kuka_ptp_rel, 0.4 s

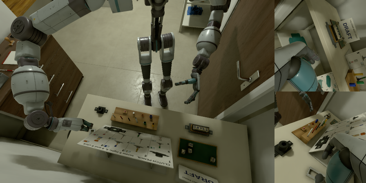R joints 28 76 -37 90 119 -65 -88, 503 -519 94, 1 4 -100, 17 98 5, 29, tips 24 24 133, 25 92 135, 8 54 93. L joints -31 35 -15 122 39 -8 84, 327 120 14, 36 -92 -15, -79 -38 47, 119, tips 21 14 152, 30 -130 154, 6 -130 154. Torso joints 557. Base. Camera 725 -145 890, -46 -4 -89, 10 99 -10

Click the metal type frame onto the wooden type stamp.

R: PTP_REL {A1 8.08, A2 -10.32, A3 -1.09, A4 -13.07, A5 -6.89, A6 -8.42, A7 -4.32}
L: PTP_REL {A1 -0.15, A2 0.01, A3 0.01, A4 0.06, A5 -0.04, A6 0.12, A7 -0.05}
